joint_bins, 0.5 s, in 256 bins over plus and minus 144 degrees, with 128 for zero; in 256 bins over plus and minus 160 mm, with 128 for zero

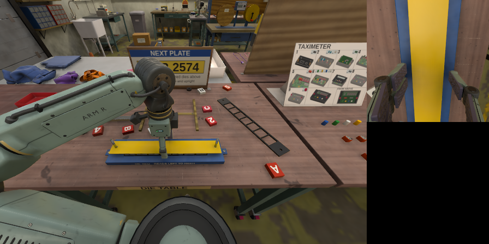R joints -87 106 59 136 -124 -99 34, 496 62 52, 0 1 -100, -100 0 0, 70. Torso joints 548. Base. Head 0 45. Camera 237 0 420, 71 0 -71, 0 -100 0

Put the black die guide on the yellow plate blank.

133 131 128 125 126 129 128 162 128 128 128 128 128 128
